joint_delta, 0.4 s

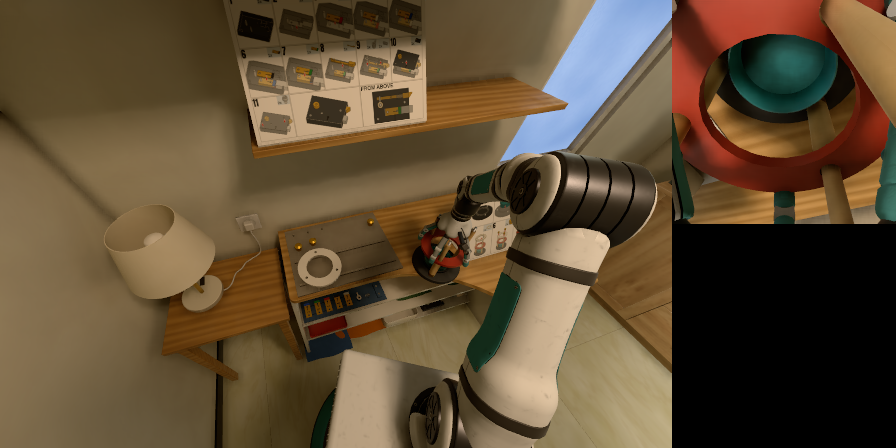R joints 8 32 101 0 47 -49, 598 -72 120, 0 0 -100, 75 67 -1, 154, tips 0 -93 145, 86 -27 146, 47 67 147, -47 65 147, -82 -26 147. Torso joints 674. Camera 18 202 817, 64 13 -75, 20 -98 0

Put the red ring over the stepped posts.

R500501502502496498504t500499500i502499499m501502500r499502500l497499500
